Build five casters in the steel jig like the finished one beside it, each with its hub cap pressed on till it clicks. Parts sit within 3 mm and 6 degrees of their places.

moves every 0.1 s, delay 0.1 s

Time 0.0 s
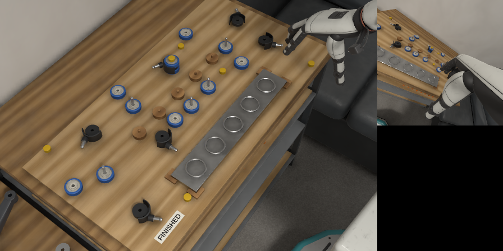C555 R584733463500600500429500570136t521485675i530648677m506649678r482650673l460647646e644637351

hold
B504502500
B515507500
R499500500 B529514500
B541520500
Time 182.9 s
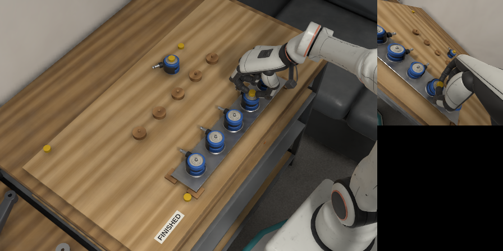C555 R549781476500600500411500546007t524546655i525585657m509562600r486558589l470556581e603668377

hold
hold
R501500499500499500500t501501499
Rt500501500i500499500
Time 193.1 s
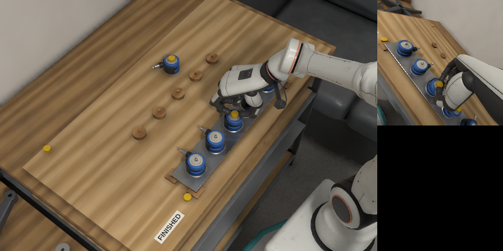C555 R535781457500600500404500528011t524543655i525588657m509562600r486558589l470557581e606668370

Rt500496500m500500503r500500503
Ri499505500m500500503l500500502
R500496500i499503500m500500503r500499502l500500502
R499490500r500499502
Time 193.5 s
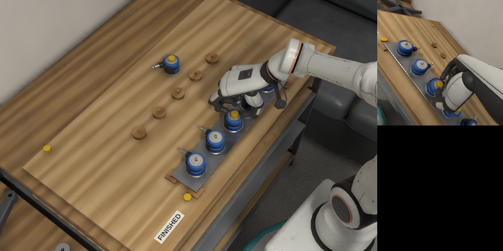C555 R534781457500600500404500528018t524539655i524595657m509561604r486558592l469556583e606668370

R490486499i500500499m500500502
R477484497i500499500
R462489495500501500500
R448497493i500499500
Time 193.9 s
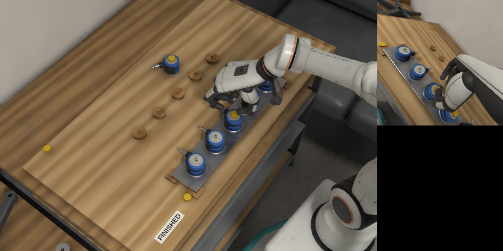C555 R525775456500600500404500528018t524539655i524595657m509561605r486557593l469556584e606668371

R441503492500501500500
R439505492500502501500
R438505491
R437505491501501502500
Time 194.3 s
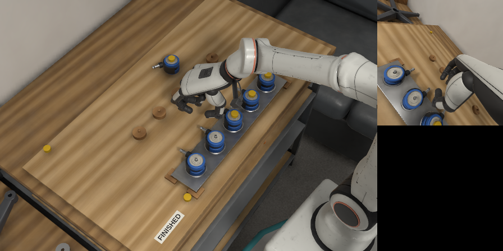C555 R498777453502600499405502530018t524539655i524595656m509561605r486557593l469556584e597669382

R438504492501501502500
R438504492
R438505491500502502500
R439505491
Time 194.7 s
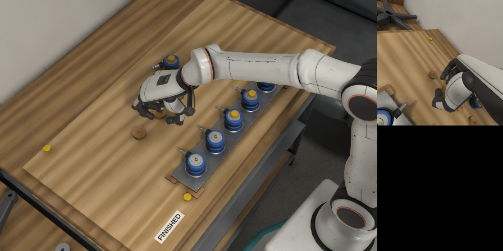C555 R474779450502600500405502531018t524539655i524595656m509561605r486557593l469556584e581672391

R437504491501502502500
R438504492
R439504492
R438504492500501503500
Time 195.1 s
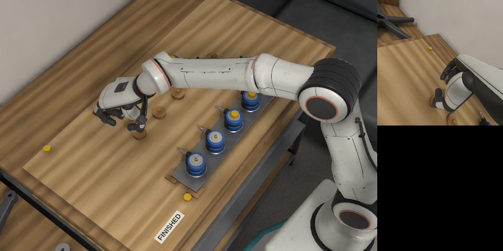C555 R442782446502600500406502533018t524539655i524595656m509561605r486557593l469556584e562681397

R440505492500502503500
R440505492501502502500
R441504492
R447504493501501502500
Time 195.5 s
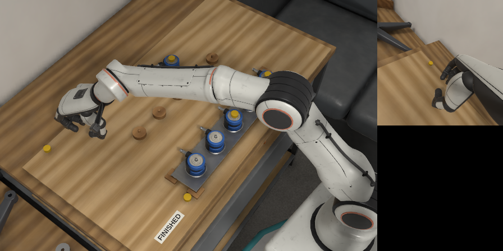C555 R416784442502600500407502536018t524539655i524595656m509561605r486557593l469556584e542697399

R456503495
R465502497500501502500
R475501498
R485501499
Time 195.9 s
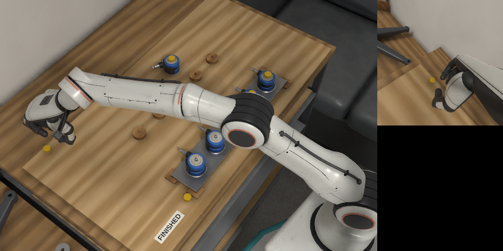C555 R399786440502600500407502537018t524539655i524595656m509561605r486557593l469556584e530714400

R493499500
hold
hold
hold
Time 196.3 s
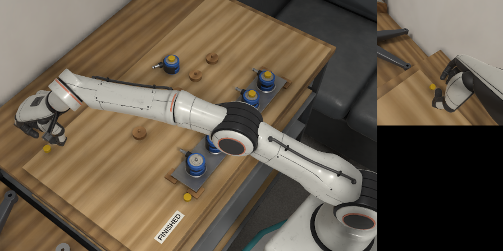C555 R397786440501600500407501537018t524539655i524595656m509561605r486557593l469556584e528717401

hold
hold
R502498501
hold
hold
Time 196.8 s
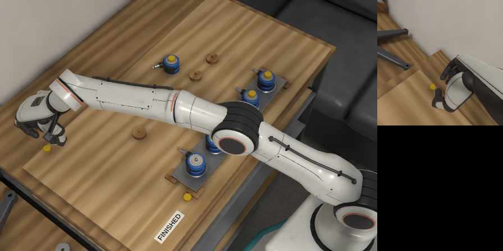C555 R397786440500600500407500537018t524539655i524595656m509561605r486557593l469556584e528717401

hold
R501503498
R500508497
R500515497
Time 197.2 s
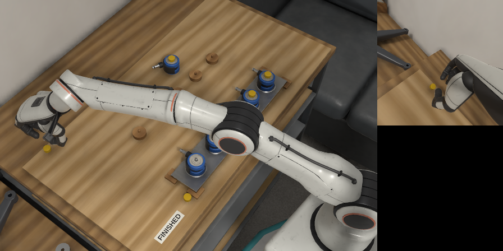C555 R397787440500600500407500537018t524539655i524595656m509561605r486557593l469556584e528717400

R500519497t500502500i500497500
R501519498t501504500i501495500
R501514499i501495500
R501509500t500503500i500495500
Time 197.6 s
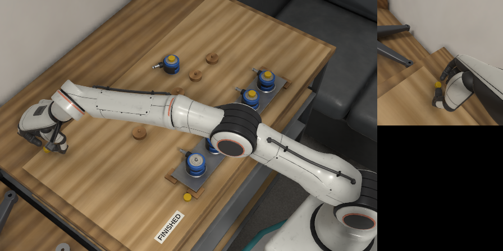C555 R397796439500600500407500537012t525542655i525590657m509561605r486557593l469556584e527718400

R501505500t500502500i500495500
Rt500502500i501495500
Rt500503500i501495500
Rt500503500i501495500
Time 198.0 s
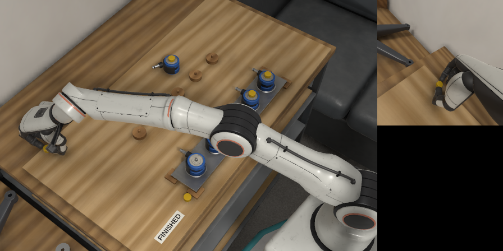C555 R396797439500600500407500537008t525545655i526586656m509561605r486557593l469556584e527718400

Rt500499499i500499500
Rt500500499m500501499r500500499l501500499
Rm500501497r500501497l501500498
Rt500502500i500498500m500500496l501500497
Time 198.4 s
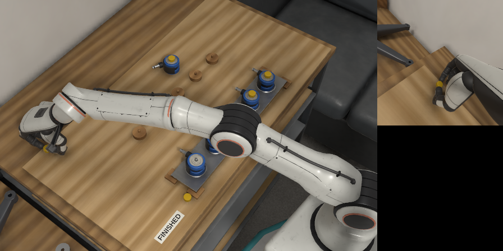C555 R396797439500600500407500537008t525545654i526586656m509562604r486557592l470556583e527718400

Rr500501497
Rm500500498l500500498
hold
R503501499m500500499r500500499
R504496499
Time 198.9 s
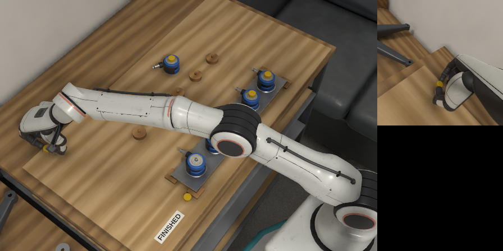C555 R396797439500600500407500537007t524545655i525586656m509562600r486558589l470556580e527718400

R506489499
R513477500
R522469501500499500500
R534474502500498500500
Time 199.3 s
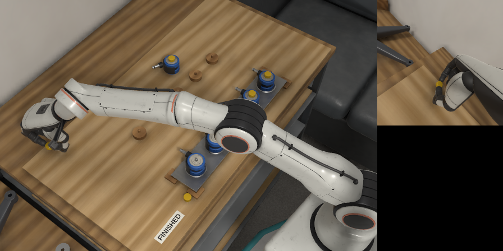C555 R402789439500600500407500536007t524545655i525585657m509562600r486558589l470556580e532710399

R543485502500497500500
R549491502500497499500
R555492501500497499500
R562492502499496499500
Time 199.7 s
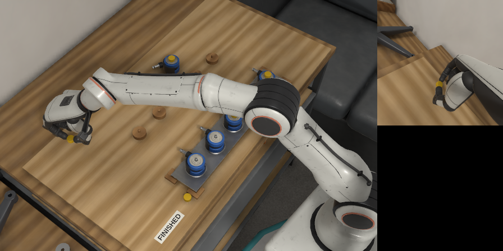C555 R422784440499600501405499532007t524545655i525585657m509562600r486558589l470556580e549690397

R565493502499496499500
R565493502499496499500
R564493502499496498500
R564493502499496498500
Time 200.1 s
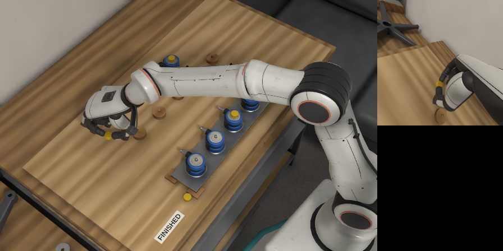C555 R450781440498600501404498527007t524545655i525585657m509562600r486558589l470556580e570677393

R565493502499496498500
R565493502499496498500
R565494502499495498500
R565494502499495498500
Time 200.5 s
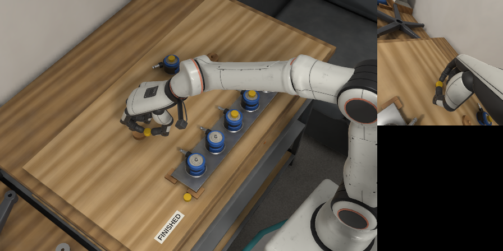C555 R482778441498600501402498520007t524545655i525585657m509562600r486558589l470556580e590670385

R564493502499496498500
R562493502499496498500
R558494502499496498500
R550495502499496498500
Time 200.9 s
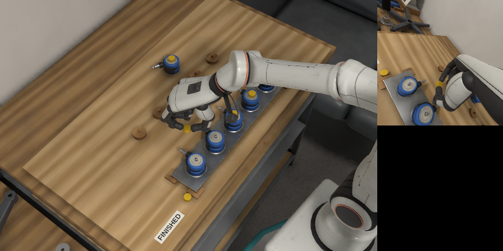C555 R505775442498600501401498515007t524545655i525585657m509562600r486558589l470556580e605668374

R540496502
R530497502500498497500
R520498502
R511498501499499498500
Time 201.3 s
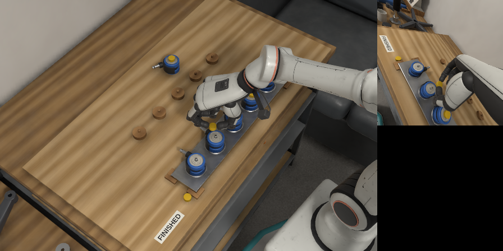C555 R519774442499600501401499513007t524545655i525585657m509562600r486558589l470556580e610669367

R504499501
R501499501
hold
hold
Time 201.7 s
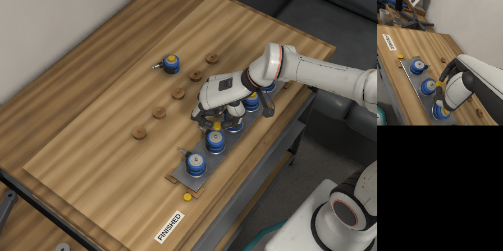C555 R520774442500600500401500512007t524545655i525585657m509562600r486558589l470556580e610669367

hold
hold
R500500500
R500501500
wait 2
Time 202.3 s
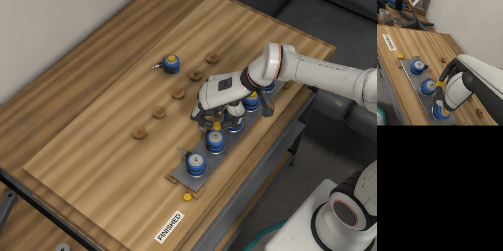C555 R520774442500600500401500512007t524545655i525585657m509562600r486558589l470556580e610669367

R500499500
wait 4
R500501498
R500503495
R500505493
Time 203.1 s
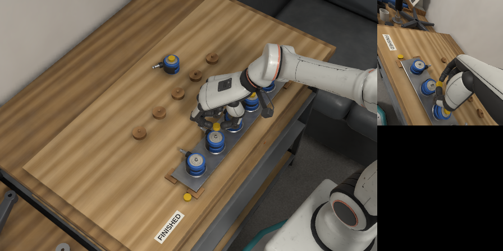C555 R520775441500600500401500512007t524545655i525585657m509562600r486558589l470556580e610669367

R500507492
R500509494
R500510497
R500508499
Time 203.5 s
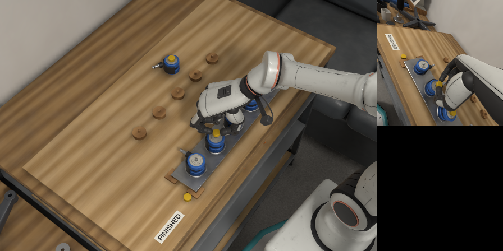C555 R520779439500600500401500512007t524545655i525585657m509562600r486558589l470556580e610669367

R501507500
R501505500
R500503500
hold
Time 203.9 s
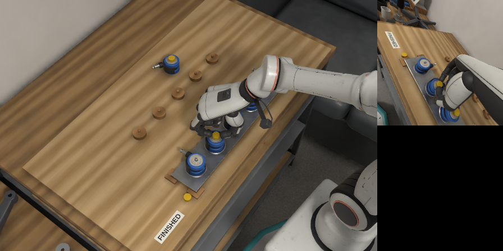C555 R520781438500600500401500512007t524545655i526585657m509562600r486558589l470556580e610669368

hold
R501500500500499500500
Rt500501500i500499500
Rt500499500i500501500
Rt500498500i500502500
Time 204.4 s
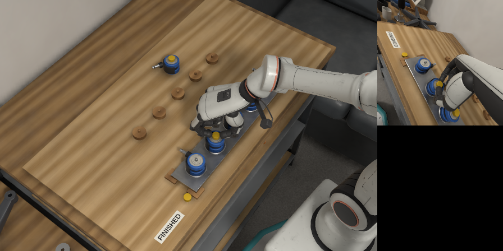C555 R520781438500600500401500511008t524545655i526586657m509562600r486558589l470556580e610669368

Rt500497500i500502500
Rt500497500i499503500
Rt500495500i499507500m500500501r500500501l500500501
Ri499509500m500500503r500500503l500500502
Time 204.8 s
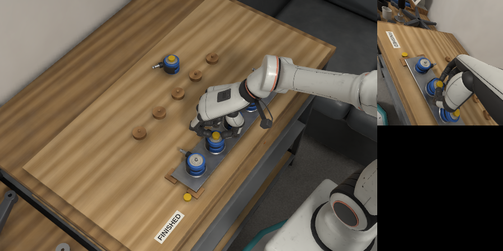C555 R520781438500600500401500511013t524541655i525590656m509562600r486558589l469556580e609669368

Ri499508500l500500502
Ri499505500m500500503r500500503l501500502
R500499500m500500503r500499502l501500502
R500496500501500500500i500498500
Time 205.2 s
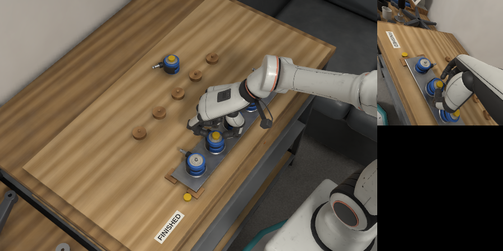C555 R520781438500600500401500511020t524538655i524598656m509562605r486557593l470556584e610669368

R500493499502500500500t500501500i500497500
R499489496503501500500i500497500
R496488491503503500500
R493490484504506499500i500499500
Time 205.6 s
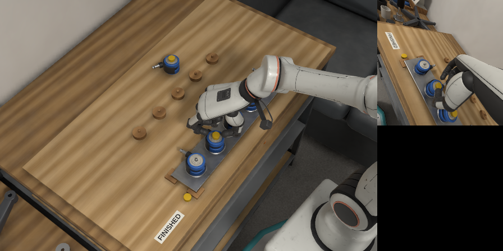C555 R519777437500600504401500514018t524539655i524595656m509562605r486557593l470556584e614669364

R491494479505508499500
R490496478505509499500
R491498479503508499500
R491499481502507500500
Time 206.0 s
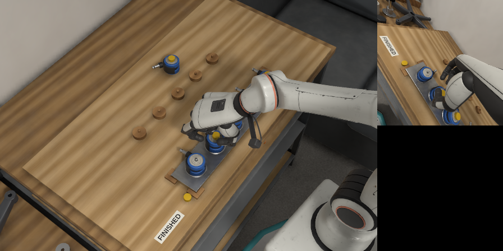C555 R515775428503599510403501526017t524539655i524595656m509562605r486557593l470556584e623671361

R491500482503507500500
R491500482503507499500
R491501482502507499500
R492502482502508500500
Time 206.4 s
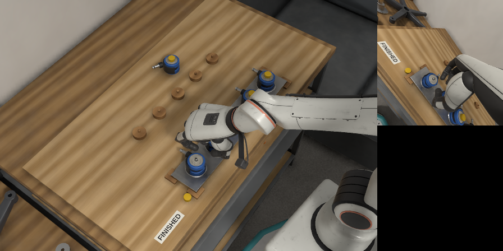C555 R511776420506599514407501536018t524539655i524595656m509562605r486557593l470556584e627672365

R491503481503508499500
R491503481503507499500
R489507479503509499500
R487511475504511498500
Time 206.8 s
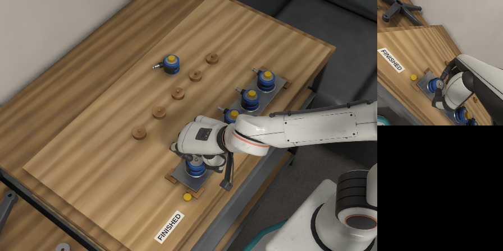C555 R507778411509598518412500547018t524539655i524595656m509562605r486557593l470556584e625671372

R487513475504510497500
R489513479504508498500
R491512483503506499500
R494509488501505499500
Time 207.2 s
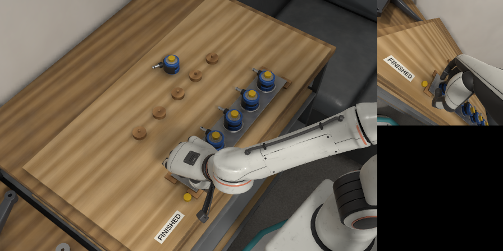C555 R502783402515596523419499558018t524539655i524595656m509562605r486557593l470556584e612669376

R497506492
R498503495499502500500
R499501498
hold
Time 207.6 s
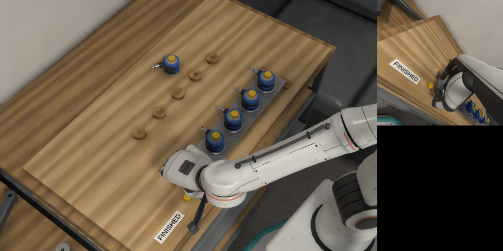C555 R500785399517596522421500561018t524539655i524595656m509562605r486557593l470556584e607668376

R501500500500500500500
hold
hold
R500503500500501500500
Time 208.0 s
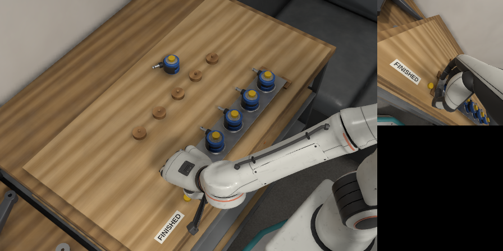C555 R501785399517596522421500561018t524539655i524595656m509562605r486557593l470556584e607668376

R500507498500503500500
R500513497500503500500
R500519497500503500500t500501500i500498500
R500520498t500504500i501495500
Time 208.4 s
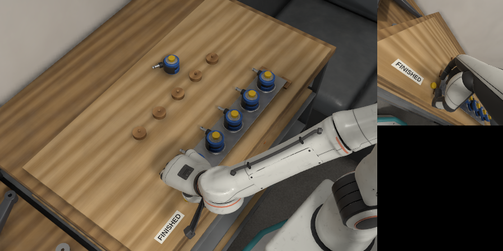C555 R500791398518596521424500565017t524539655i524594656m509562605r486557593l470556584e601668375

R500516499
R501510500t500503500i501495500
R501506501t500502500i500495500
R501504501t500502500i500495500
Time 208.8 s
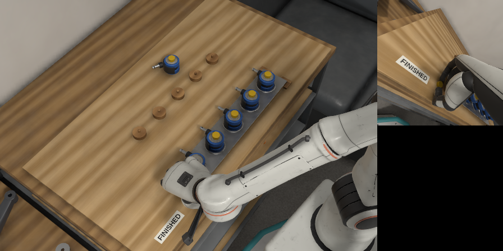C555 R500796397518596521424500565010t524544655i525588656m509562605r486557593l470556584e597668375

Rt500503500
Rt500503500i500496501
Rt500504500i500495501
Rt500504500
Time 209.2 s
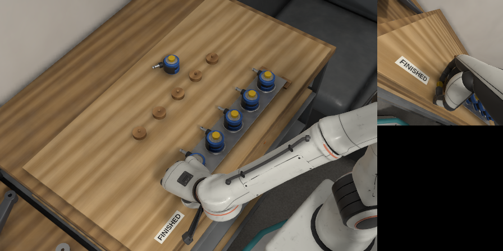C555 R500796398517596521424499565006t524547655i525587657m509562605r486557593l470556584e597668375

Rt500499500i500498500
Rt500500499m500500499r500500499l500500499
Rm500500497r500501497l500500498
Rm500500496l500500497
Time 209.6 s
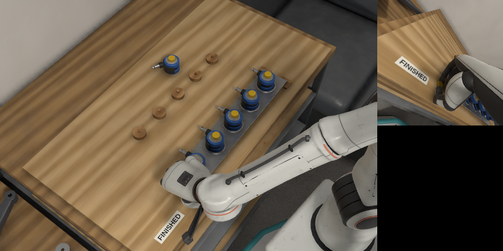C555 R500796398517596521424499565006t524547654i525587656m509562604r486557592l470556583e597668375

Rr499501497
R502503499m500500498
R502499499
R503494500m500500499r500500499l501500499
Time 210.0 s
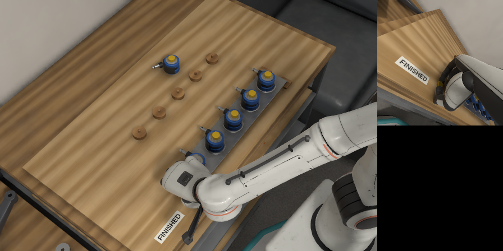C555 R500796397518596521424500565006t524547654i525587657m509562600r486558589l469556581e598668375

R503484504500498500500i500498499
R503473509500497500500i500498499
R506466519499492500500
R509464530500487499500
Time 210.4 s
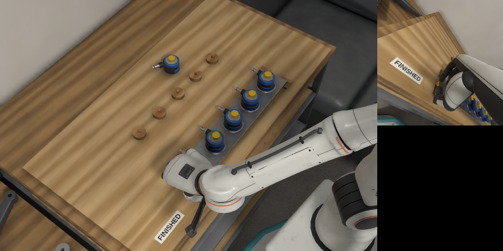C555 R501786402516596522420500560006t524546654i525586656m509562600r486558589l470556580e609668376

R511470535500486499500
R510478535500485500500
R509485532501487500500
R508490526501489500500
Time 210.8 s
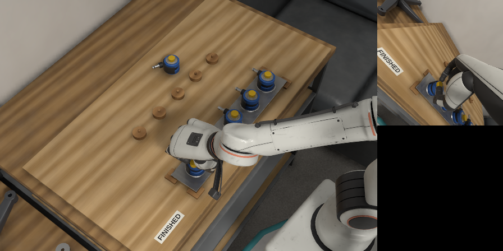C555 R505775417512596525409501541006t524546654i525586656m509562600r486558589l470556580e622670372

R506494518501492500500
R504496512501495500500
R502498506
hold
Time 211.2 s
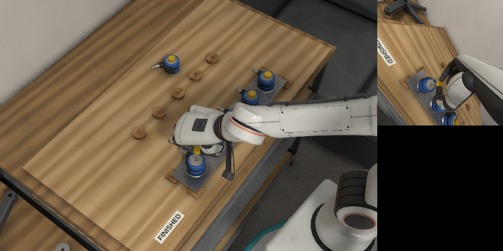C555 R506773422510596526406500533006t524546654i525586656m509562600r486558589l470556580e624671369

hold
hold
hold
hold
R500501498
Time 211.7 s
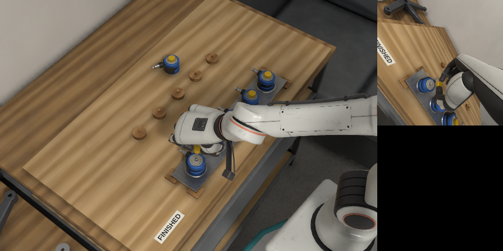C555 R507773422510596526406500534006t524546654i525586656m509562600r486558589l470556580e624671369

R500503495500500501500
R500505493
R500507493
R499509494
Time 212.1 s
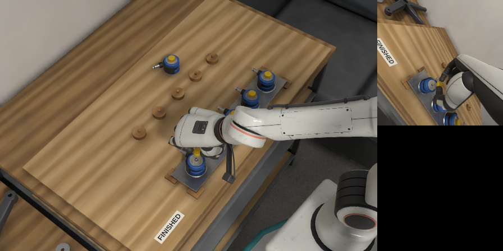C555 R506775420509596527406499534006t524546654i525586656m509562600r486558589l470556580e624671370

R500510497499500500500
R500509499
R500507500
R501505500
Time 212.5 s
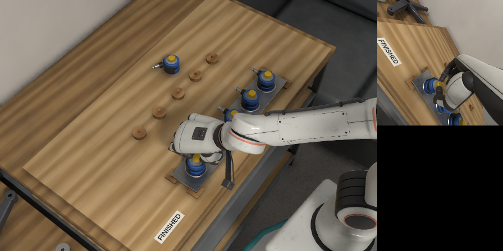C555 R506779419509596526406500534006t524546654i525586656m509562600r486558589l470556580e622670370

R501503501
R501501501
hold
hold
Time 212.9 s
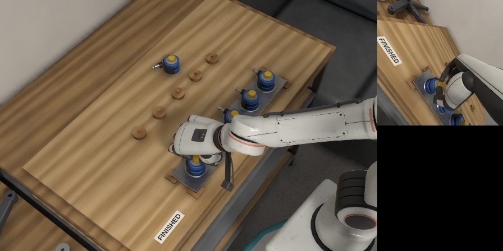C555 R506780419509596526406500533005t524547654i525586656m509562600r486558589l470556580e622670370

hold
R501500500500499500500
Ri500499500
Rt500499500i500501500
Rt500498500i500502500
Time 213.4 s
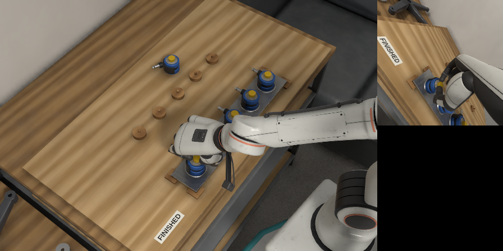C555 R506780419509596526405500533005t524547654i525586656m509562600r486558589l470556580e622670370

Rt500497500i500503500
Rt500496500i499503500
Rt500494500i499507500m500500502r500500502l500500502
Rm500500503r500500503
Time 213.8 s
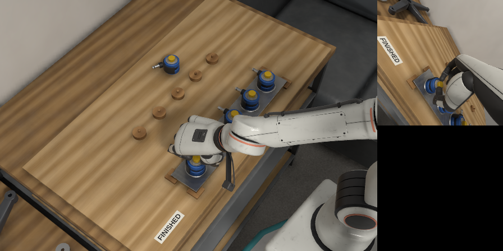C555 R506780419509596526406500533013t524542654i524591656m509562601r486558589l470556581e622670370

Rm500500503r500500503l500500503
Rm500500503r500500503
R500498501l501500502
R500496500
